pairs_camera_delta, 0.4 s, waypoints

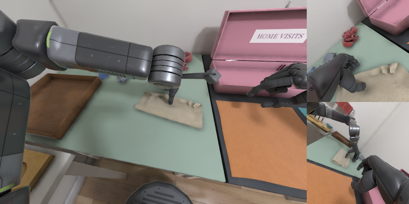R 303 -10 290, -38 38 84, -82 -57 -11, 25, tips 15 19 124, 15 75 125, 6 43 74, -10 40 66, -22 39 59. L 75 -30 425, 8 61 79, -18 79 -59, 58, tips 15 -10 124, 21 -82 125, 4 -83 125, -13 -82 122, -27 -85 109. Base. Head 12 32. Camera 1117, -7 -61 -79

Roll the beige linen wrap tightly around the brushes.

R: position x=+0 y=+0 z=+0 grip=-1 thumb thumb_x=+0 thumb_y=+0 thumb_z=+0 index index_x=+0 index_y=+0 index_z=+0 middle middle_x=+0 middle_y=+0 middle_z=-1 ring ring_x=+0 ring_y=+0 ring_z=+0 little little_x=+0 little_y=-1 little_z=+0 | L: position x=+1 y=-4 z=+4 grip=-1 thumb thumb_x=+0 thumb_y=-2 thumb_z=+0 index index_x=+0 index_y=+0 index_z=+0 middle middle_x=+0 middle_y=+0 middle_z=+0 ring ring_x=+0 ring_y=+0 ring_z=+0 little little_x=+0 little_y=+0 little_z=+0 | base forward=+0 left=+0 turn_left=+0.0
